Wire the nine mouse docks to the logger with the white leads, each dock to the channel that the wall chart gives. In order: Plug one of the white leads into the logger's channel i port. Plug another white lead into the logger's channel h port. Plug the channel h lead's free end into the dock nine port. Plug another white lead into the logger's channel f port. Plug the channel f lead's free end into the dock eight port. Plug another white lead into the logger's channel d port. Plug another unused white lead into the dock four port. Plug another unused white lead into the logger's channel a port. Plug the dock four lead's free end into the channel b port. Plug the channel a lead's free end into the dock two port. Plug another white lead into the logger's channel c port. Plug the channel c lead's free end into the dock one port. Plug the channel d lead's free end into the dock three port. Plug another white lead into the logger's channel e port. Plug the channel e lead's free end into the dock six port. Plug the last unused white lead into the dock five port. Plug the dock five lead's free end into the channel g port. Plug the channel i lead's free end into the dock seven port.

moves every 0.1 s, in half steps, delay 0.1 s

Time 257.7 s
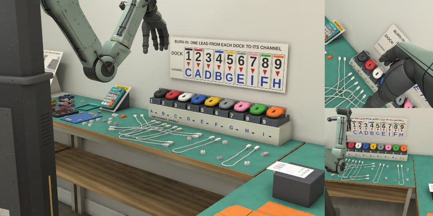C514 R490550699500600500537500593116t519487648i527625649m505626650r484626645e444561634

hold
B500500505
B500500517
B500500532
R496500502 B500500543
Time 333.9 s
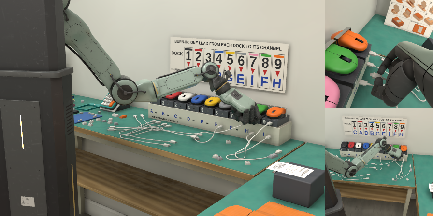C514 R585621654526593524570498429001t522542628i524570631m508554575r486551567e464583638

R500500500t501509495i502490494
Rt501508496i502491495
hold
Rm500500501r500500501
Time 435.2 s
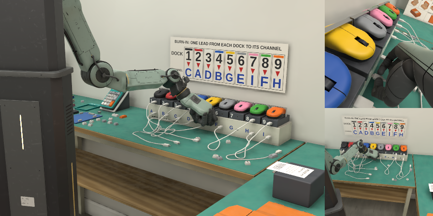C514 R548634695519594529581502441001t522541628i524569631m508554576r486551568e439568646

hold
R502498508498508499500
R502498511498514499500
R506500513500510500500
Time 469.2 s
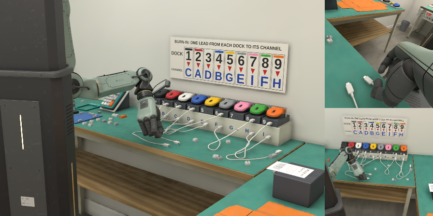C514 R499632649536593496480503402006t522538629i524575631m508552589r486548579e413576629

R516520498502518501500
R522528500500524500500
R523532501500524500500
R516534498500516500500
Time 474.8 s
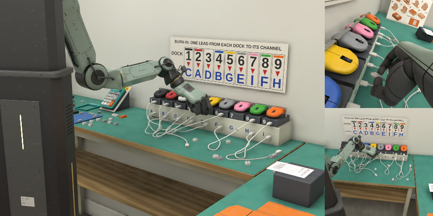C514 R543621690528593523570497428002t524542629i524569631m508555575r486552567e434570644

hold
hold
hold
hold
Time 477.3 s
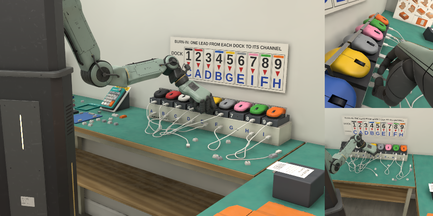C514 R547620696525593526570501429001t521543629i524570631m508555575r486552567e440567649

R508500513
R510500514
R510498514
R510498514
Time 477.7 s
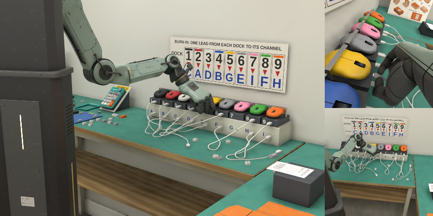C514 R547620696525593527567503426001t521543629i524570631m508555575r486552567e441566650

R507500512500500500500
hold
hold
R507500512
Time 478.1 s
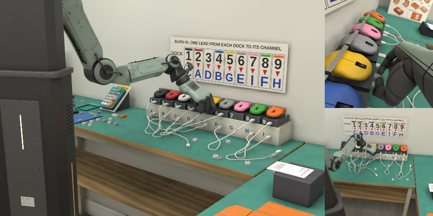C514 R548620697525593526567503425000t520543629i524570631m508555575r486552567e442566650

R507500514
R509500515
R511500517
Rt505520489i504479487
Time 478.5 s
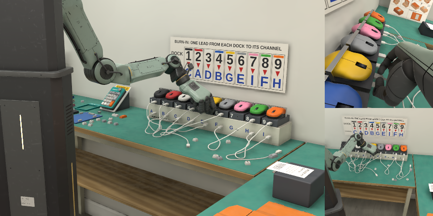C514 R548620697525593526566503425000t519543628i524570631m508555575r486552567e442566650

hold
hold
hold
hold
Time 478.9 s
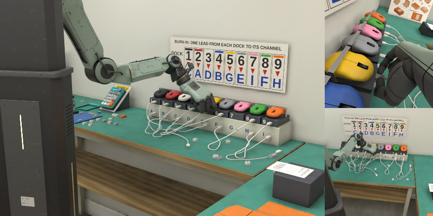C514 R548620697525593527567503425000t518544628i525570632m508555575r486552567e442566651

hold
R502502508t505514493i502484491
R500502507t501504499i500495498
R498502503t500499500i501500500
R496502499i501500500
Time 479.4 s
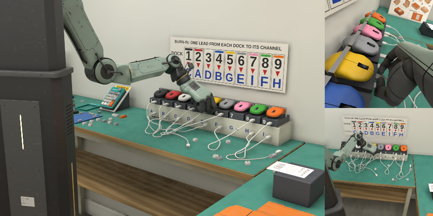C514 R548620697525593527567503426000t517544628i524571632m508555575r486552567e442566650

R496502499t501498500i501501500
R496500499t500498500
R497490498t500496500i500503499
R495482492t500497500
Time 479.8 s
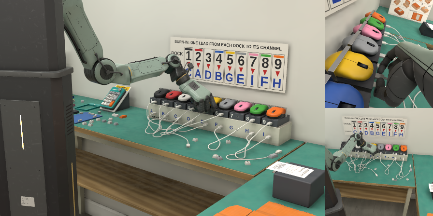C514 R548620697525593527567504426003t518542628i525573633m508555575r486552567e441566650

R487488472498492499500i499503499m500500501r500500501
R479500448497482501500t502499501i499501500m500499506r500498505
R471514424496472502500t503499501i499499500m500497509r500496508
R466524409496466502500i499499499m500498509r500497508
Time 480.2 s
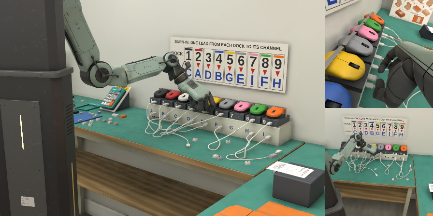C514 R543619687521594528576503435007t519539628i524576631m508553580r486550571e434571641

R463528402497464501500t503499500m500499508r500498507
R463526402496464499500r500500505
R462526404496466499500
R464528408494466501500i500499500m500501502
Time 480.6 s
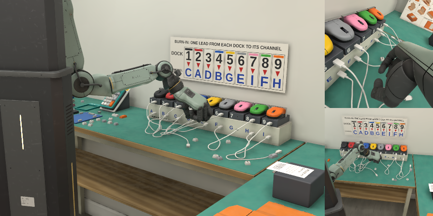C514 R536624668513595529589502455007t522538629i524575631m508552588r486548579e418575628

R467526412494468501500
R468524417496470499500
R471522427496474499500
R475518439496478499500
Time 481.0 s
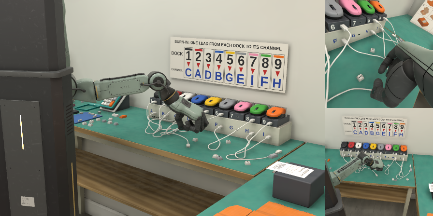C514 R528630649506596529597501477007t522538628i524574631m508553589r486549579e409576624

R485510461497486498500
R493504486498494499500
R498502499
hold
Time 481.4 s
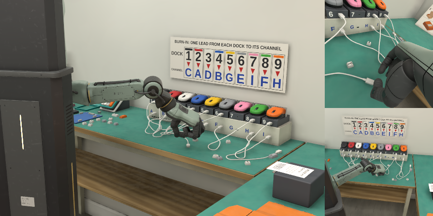C514 R525632642504596528599500486007t522538628i524574631m508553589r486549579e407576623

hold
R502514508
R502536523
R501548524
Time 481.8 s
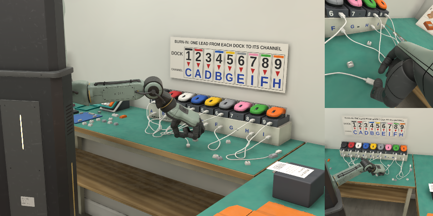C514 R526634644504596527599500486007t522538628i524574631m508553589r486549579e407576624

R502544516500498500500
R500530507
hold
hold
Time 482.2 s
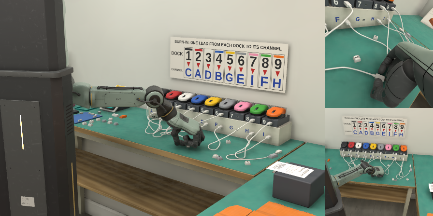C514 R526642647503596527599500487007t522538628i524574631m508553589r486549579e408576624

R500500500
hold
Rt500503500i501496500
Rt500504500i501495500
hold
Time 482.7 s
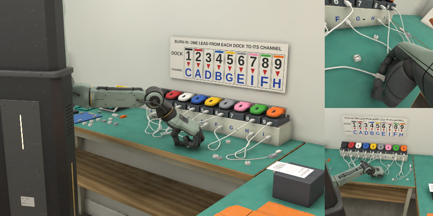C514 R526642647503596527599500487005t522539628i524573631m508553589r486549579e408576624

Rt500499500i499500500
Rt500502499i500496498m500500499r500500499
Rt501507496i502492495m500499496r500500496
Rt501511495i502489494
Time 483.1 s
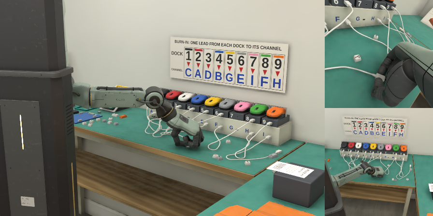C514 R526642647503596527599500487002t522540628i524570630m508553589r486549579e408576624

Rm500500496r500500496
Rt501511496i502489495m500500496r500500497
Rm500500496r500500497
Rm500500496r500501497
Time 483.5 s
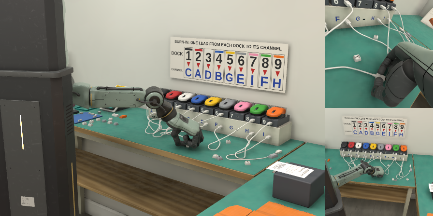C514 R526642647503596527599500487000t522542628i525569630m508552583r486549574e408576624

Rm500500496r500501497
R500488500500498500500
R501472498500494500500m500500497r500501497
R502474497500486500500
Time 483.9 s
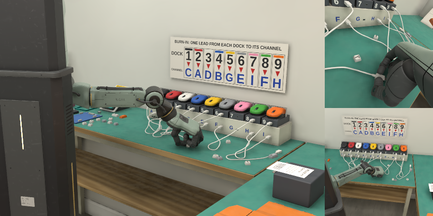C514 R526640647503596527599500488000t522542628i525569631m508552579r486550570e408576624

R504488498499474502500m500501498r500501498
R505496496499468502500
R506500494500466500500
R505500496500466500500
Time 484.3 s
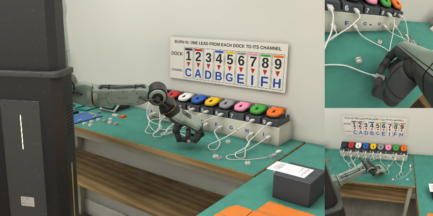C514 R527638646497596527599500512000t522542628i525570631m508553577r486551568e413576623

R505498496498466499500
R505498496498464499500
R505500496500466500500
R507498497500466500500
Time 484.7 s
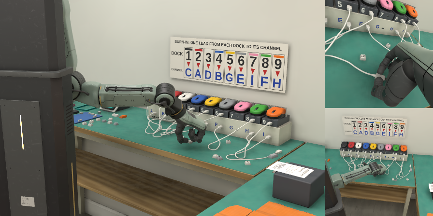C514 R527637645491597524594500534000t522542628i525570631m508553577r486551568e421575622

R505500496500466500500
R505500496500466500500
R505498496497466501500
R505498496497466501500
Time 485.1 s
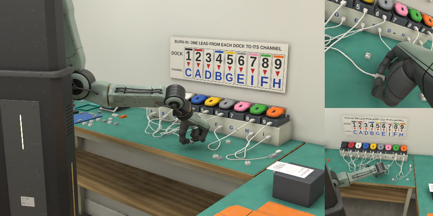C514 R528638644486597521582500558000t522542628i525569631m508553577r486551568e431573621

R504500498500466500500
R504500498500466500500
R505498496500466500500
R505498496500466500500
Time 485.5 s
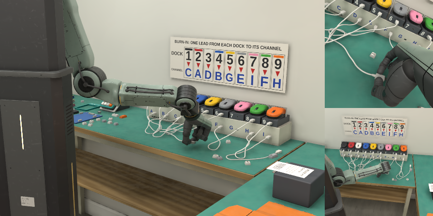C514 R529637643482597515564500577000t522542628i525570631m508553577r486551568e441570619

R505498496500464500500
R504498498498464499500
R504498498498466499500
R502500497500466500500
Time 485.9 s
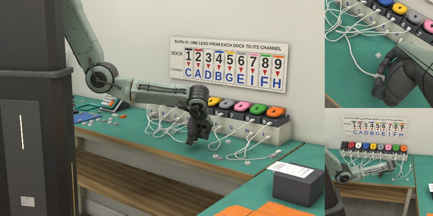C514 R530637642479597509541500591000t522542628i526570631m508553577r486551568e452566618

R504500498500466500500
R504500498500468500500
R504500498498468499500
R501510498498474499500
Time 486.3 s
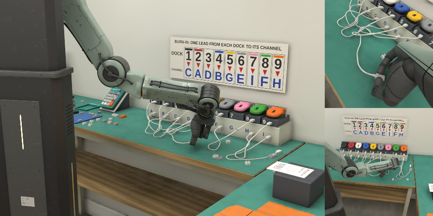C514 R530637641478597504516500599000t522542628i526569631m508553577r486551568e462560617

R501526498500486500500t502510495m500501499r500501499
R501526498
R501510498500498500500
hold
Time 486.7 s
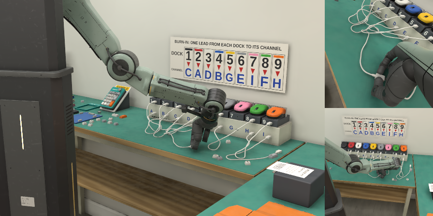C514 R531642641477597502506500600001t523542628i526569631m508554576r486552567e467556617

hold
hold
Rt501505498i500495497
Rt500499500i500499500
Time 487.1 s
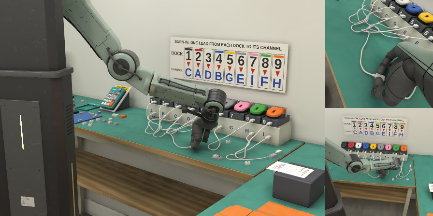C514 R531642641478597501506500600001t523542628i526569631m508554576r486552567e467556617

Ri500501500
Rt500499500
Rt500499500i500501500
Rt500498500i500502500
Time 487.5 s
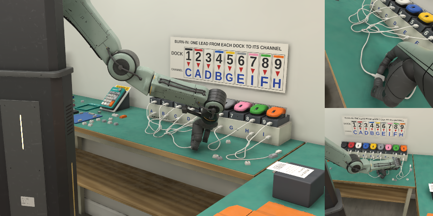C514 R531642641478597501506500600004t523540629i525571631m508554576r486552567e467556617

Rt500497500i500503500
hold
Rt500499500m500500501r500499501
Rt500501500i499501500m500499506r500498505
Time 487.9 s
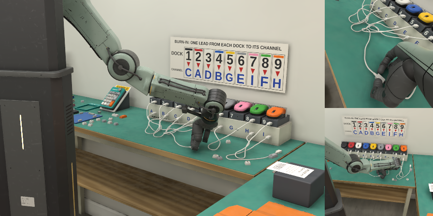C514 R531642641478597501506500600008t523537628i525574631m508554576r486552567e467556617

Rm500499507r500499506
Rm500500507r500499506
R500496500m500499506r500499506
R500488500
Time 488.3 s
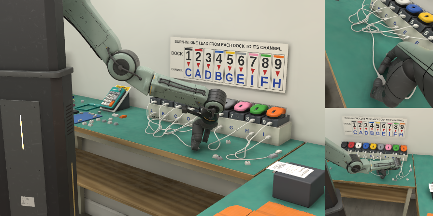C514 R531641641478597501506500600007t523538628i524574631m508553584r486550575e467556617

R500470500500504500500i500500499m500499503r500499503
R498450499500506500500m500500502r500499502
R498450499500516500500m500500502r500499502
R499468497501528503500i499500500m500500502
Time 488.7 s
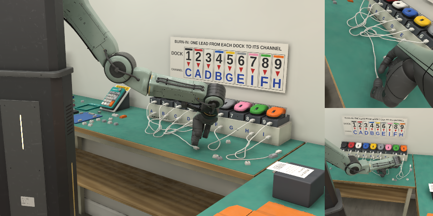C514 R531632641478598503512500599006t523538628i524574630m508552588r487548578e461560618

R498484496501534503500r500500501
R501492496501536503500
R498496496501538503500
R498496496502538501500
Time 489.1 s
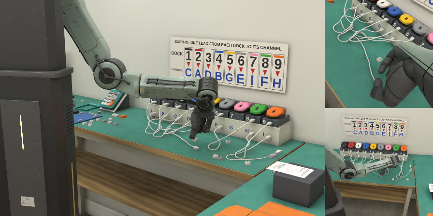C514 R531630640478597509539500592006t523538628i524574630m508552589r487548579e452565617

R498496496502536501500
R498494496502536501500
R498496496502536501500
R499496494500536500500
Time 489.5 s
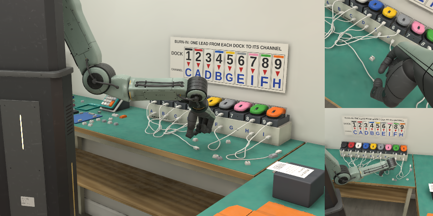C514 R530629640480597515560500580006t523538628i524574630m508552589r487548579e442570618

R499496494499538502500
R498496496502538501500
R497496498502536501500
R498496496502536501500
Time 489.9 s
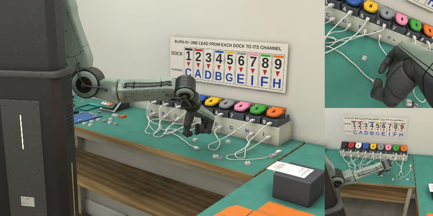C514 R530628639485596522582500557006t523538628i524574630m508552589r487548579e432573619

R498496496500536500500
R497498498500536500500
R496498499502536501500
R496500499503536499500
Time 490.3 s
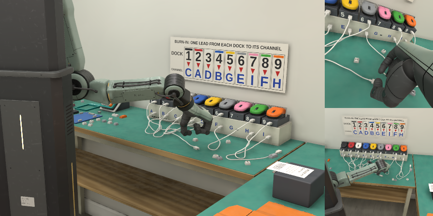C514 R530627638491596526595501531006t523538628i524574630m508552589r487548579e423575621

R497500498501526498500
R498500499500512500500
hold
hold
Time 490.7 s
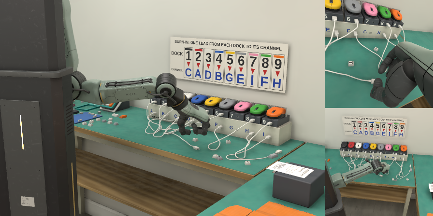C514 R530627638494596528598500519006t523538628i524574630m508552589r487548579e419575622

R500500500500502500500
R498500499500514500500
R496502499500528500500
R496502499503536499500
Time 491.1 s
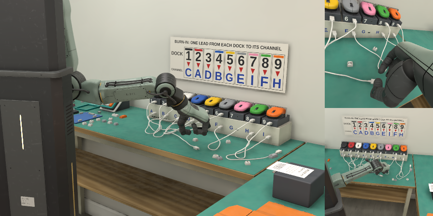C514 R530627638496596528599500512006t523538628i524574630m508552589r487548579e416575623

R496502499503538499500
R497500501503536499500
R497502501501536498500
R497502501501538498500
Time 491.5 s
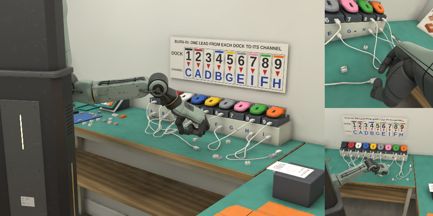C514 R530627638505595531599500484006t523538628i524574630m508552589r487548579e409576623

R496500499503536499500
R496500499503536499500
R497502501500536500500
R496502502501538498500
